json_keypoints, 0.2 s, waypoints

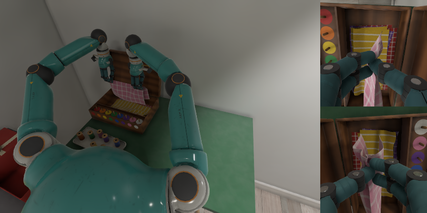R 576 76 978, 1 0 -100, -99 14 -1, 0, tips 0 -7 142, 12 3 144, -12 5 144. L 604 261 982, 1 1 -100, 99 -15 1, 0, tips 0 3 145, 12 -6 146, -12 -8 147. Base. Camera -76 -214 1479, 71 20 -68, 24 -97 -3
{"right": {"points": [574.5, 76.5, 1097.8, 585.9, 74.9, 977.9, 566.1, 77.7, 977.7], "thumb": [0.0, -6.7, 142.2], "index": [11.5, 2.8, 144.4], "middle": [-11.5, 5.0, 143.7]}, "left": {"points": [602.7, 260.0, 1102.3, 613.8, 259.2, 982.4, 594.0, 262.1, 982.2], "thumb": [0.0, 2.9, 145.3], "index": [11.5, -5.8, 146.2], "middle": [-11.5, -7.9, 146.5]}, "base": [0.0, 0.0, 0.000]}

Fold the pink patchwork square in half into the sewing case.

{"right": {"points": [573.7, 76.0, 1084.8, 586.0, 74.9, 965.0, 566.2, 77.8, 964.6], "thumb": [0.0, 12.0, 131.2], "index": [11.5, -13.0, 136.0], "middle": [-11.5, -8.4, 137.1]}, "left": {"points": [600.9, 261.0, 1088.2, 613.3, 260.0, 968.5, 593.5, 262.9, 968.1], "thumb": [0.0, -23.6, 127.9], "index": [11.5, 14.8, 134.9], "middle": [-11.5, 14.3, 134.9]}, "base": [-0.1, -0.2, 0.000]}
